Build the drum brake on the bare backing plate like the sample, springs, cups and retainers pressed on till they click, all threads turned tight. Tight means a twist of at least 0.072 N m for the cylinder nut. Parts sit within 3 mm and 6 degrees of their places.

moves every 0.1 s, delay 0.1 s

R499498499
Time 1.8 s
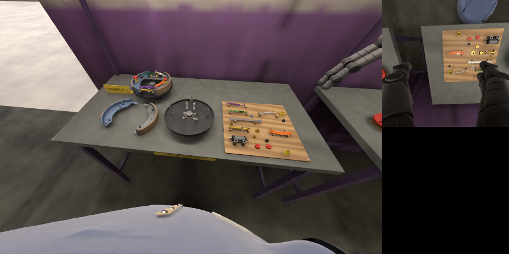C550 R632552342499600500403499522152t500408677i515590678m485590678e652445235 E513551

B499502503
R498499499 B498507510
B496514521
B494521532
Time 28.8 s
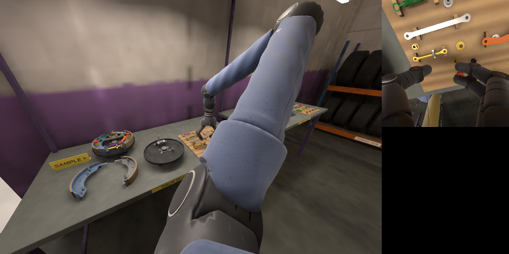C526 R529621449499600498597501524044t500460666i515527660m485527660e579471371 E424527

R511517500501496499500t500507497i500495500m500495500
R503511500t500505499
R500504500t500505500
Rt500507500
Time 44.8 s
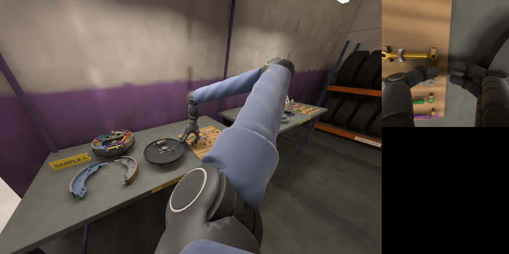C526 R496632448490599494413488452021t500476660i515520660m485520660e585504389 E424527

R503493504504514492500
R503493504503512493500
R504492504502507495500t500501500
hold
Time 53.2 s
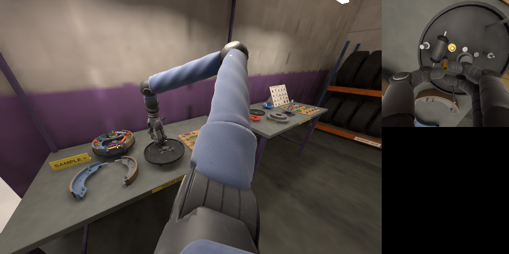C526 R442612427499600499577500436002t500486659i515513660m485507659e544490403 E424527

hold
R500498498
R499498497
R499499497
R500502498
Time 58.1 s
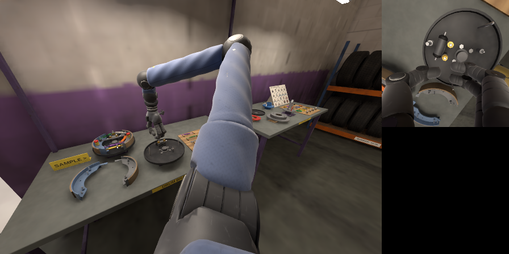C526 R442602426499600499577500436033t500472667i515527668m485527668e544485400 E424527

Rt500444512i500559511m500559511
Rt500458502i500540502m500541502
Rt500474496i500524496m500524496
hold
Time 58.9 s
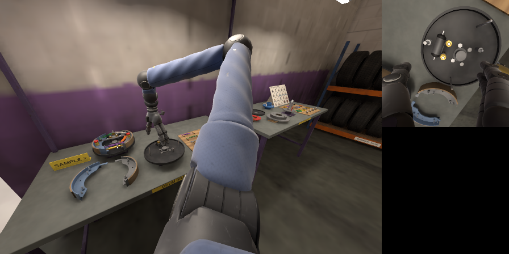C526 R443602423500600499575500434152t500408676i515590678m485590678e547485399 E424527

R515501469500513500500
R517502463500517500500
R518503461500518500500
R516509466500514500500
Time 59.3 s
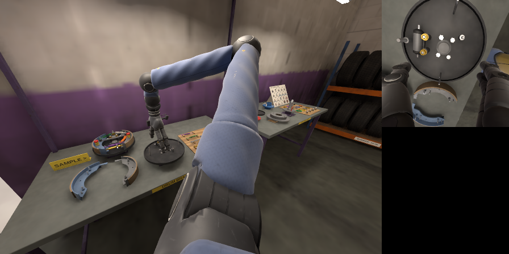C526 R450604409499600500558501418152t500408676i515590678m485590678e555487397 E424527

R512516474499508500500
R507519485499504499500
R503517494
R501510498499500500500
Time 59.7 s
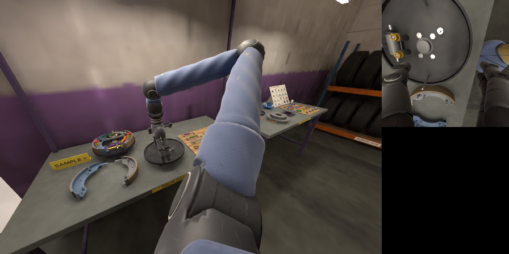C526 R453611402500600500551500414152t500408676i515590678m485590678e556490399 E424527

hold
hold
hold
R498499509
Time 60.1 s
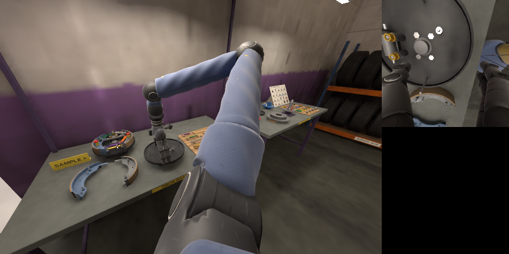C526 R453612402500600499551500414152t500408676i515590678m485590678e557491399 E424527

R495500519
R496500523
R499499520
R509498515
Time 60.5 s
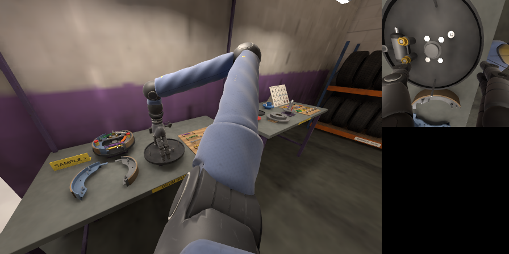C526 R452613411499600499552499415152t500408676i515590678m485590678e555492400 E424527

R518498510
R523498499
R521498491t500504502
R513498500t500505503
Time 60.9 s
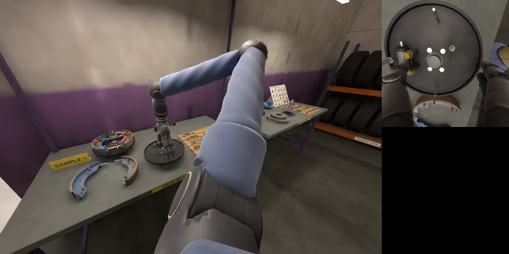C526 R458613413499600499551500414152t500404675i515590678m485590678e559489397 E424527

R504498514t500505502
R507499518t500501500
R515500514
R521499502
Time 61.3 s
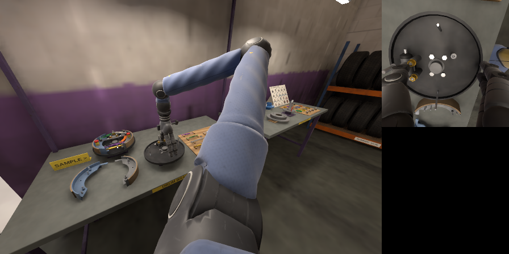C526 R462613418499600499552500415152t500406675i515590678m485590678e562488395 E424527

R521497491t500504502
R519497488
R515498488t500506503
R498498475
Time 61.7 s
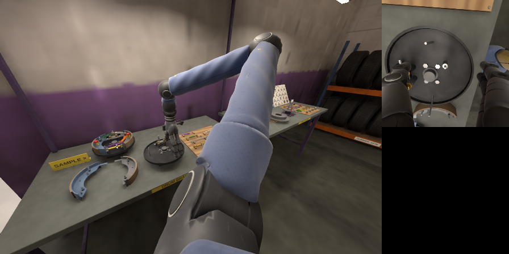C526 R470613416499600499551500414152t500409677i515590678m485590678e568485389 E424527

R479499461t500499500
R461500466
R454500481
R466500500
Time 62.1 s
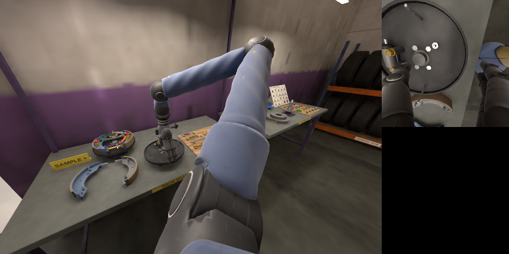C526 R456613403500600500551500414152t500408677i515590678m485590678e559490397 E424527

R484499515
R496498521
R501498519
R509498516t500499499
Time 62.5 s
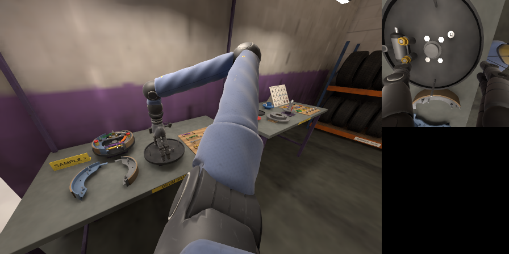C526 R451613409499600499552499415152t500409677i515590678m485590678e555491400 E424527

R518499511
R523498500
R522498492t500505502
R514498500
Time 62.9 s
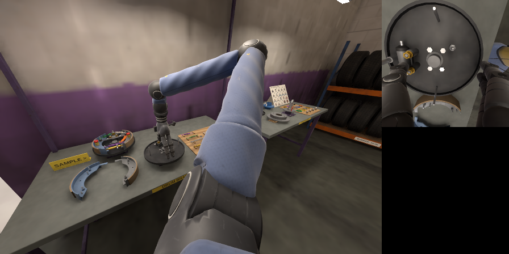C526 R459613412499600499551500414152t500405675i515590678m485590678e561489395 E424527

R505499513t500506502
R507499518t500501500
R515499514t500499500
R521499503
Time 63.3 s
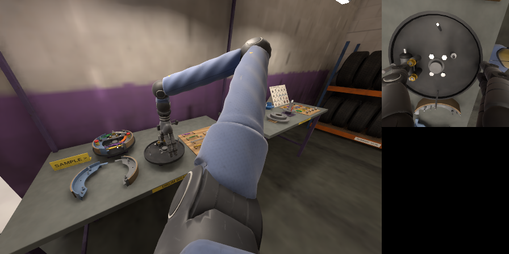C526 R462613418499600499552500415152t500407675i515590678m485590678e562488395 E424527

R522498492
R520498489t500506503
R515498487t500507503
R498498475t500503501
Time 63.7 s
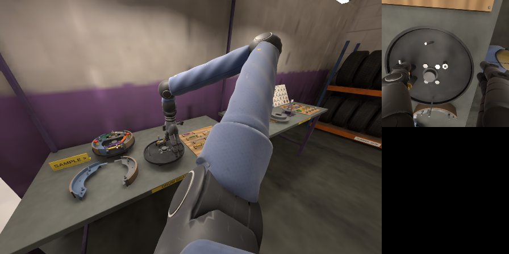C526 R469613416499600499551500414152t500408677i515590678m485590678e567485390 E424527

R479499461t500499499
R461500466t500498499
R454499481
R466500501
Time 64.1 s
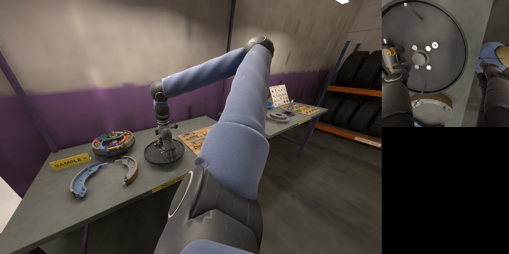C526 R458613404500600500551500414152t500409677i515590678m485590678e563488394 E424527

R485500515
R497498521
R501497520
R509498516
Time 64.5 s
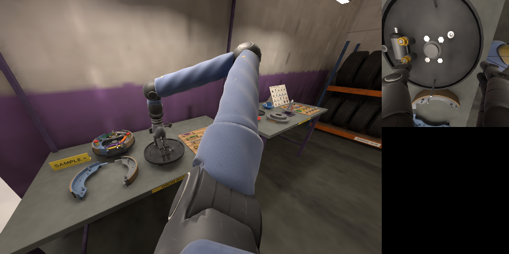C526 R451613410499600499552499415152t500409677i515590678m485590678e555492400 E424527

R518499511
R523498500t500502501
R522498492t500504502
R513498500t500505503
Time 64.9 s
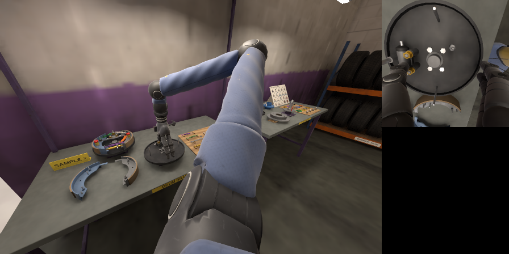C526 R458613413499600499551500414152t500404675i515590678m485590678e559489397 E424527

R505498513t500505502
R507499518t500502501
R515500514
R521499503t500501500
